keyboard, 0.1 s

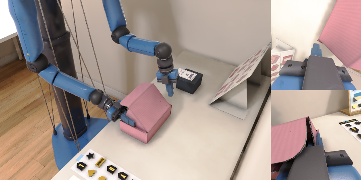R -9 847 795, 79 16 -59, -60 5 -80, 6. L 171 792 934, 22 96 -16, -90 26 36, 0. Base. Camera 937, 0 64 77, 100 0 0

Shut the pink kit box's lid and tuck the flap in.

R> x6 L> a5 f8 s19 i2 e3 j1
